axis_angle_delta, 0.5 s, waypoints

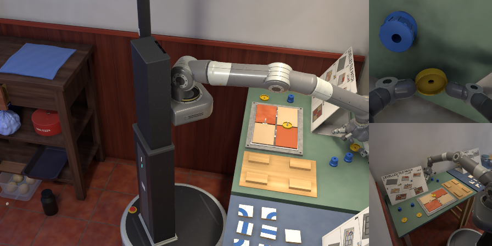R 743 -391 21, 24 12 -96, -4 99 11, 38, tips 0 -31 158, 30 118 162, 0 30 160, -30 118 162. Base. Camera -595 -1475 1390, 31 71 -63, 92 -40 1

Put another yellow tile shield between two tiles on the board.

position: -7.2 -1.4 6.3; rotation: -0.09 0.33 -0.94 1.0; gripper: 2.3; thumb: 0.0 0.3 -0.1; index: 0.0 -0.7 0.5; middle: 0.0 -0.4 -0.2; ring: 0.0 -0.8 0.6
base: 0.0 0.0 0.0
